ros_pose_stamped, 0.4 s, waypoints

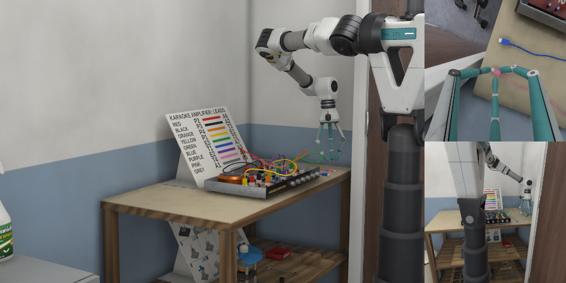R -330 -554 901, -1 11 -99, 13 -99 -11, 24, tips 0 -19 199, 16 9 199, -16 9 199. Base. Camera 1673 1065 1345, -64 -76 -15, -76 64 0
pose: {position: {x: -0.3304, y: -0.5535, z: 0.9009}, orientation: {x: -0.996, y: -0.065, z: 0.003, w: 0.053}}
gripper: {position: 0.0243}
thumb: {thumb_x: 0.0000, thumb_y: -0.0186, thumb_z: 0.1994}
index: {index_x: 0.0163, index_y: 0.0093, index_z: 0.1994}
middle: {middle_x: -0.0160, middle_y: 0.0090, middle_z: 0.1995}
base: {forward: 0.0000, left: 0.0000, turn_left: 0.000}

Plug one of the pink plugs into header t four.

pose: {position: {x: -0.3302, y: -0.5525, z: 0.8829}, orientation: {x: -0.996, y: -0.066, z: 0.004, w: 0.053}}
gripper: {position: 0.0245}
thumb: {thumb_x: 0.0000, thumb_y: -0.0188, thumb_z: 0.1994}
index: {index_x: 0.0163, index_y: 0.0091, index_z: 0.1995}
middle: {middle_x: -0.0164, middle_y: 0.0091, middle_z: 0.1996}
base: {forward: 0.0001, left: -0.0001, turn_left: 0.000}
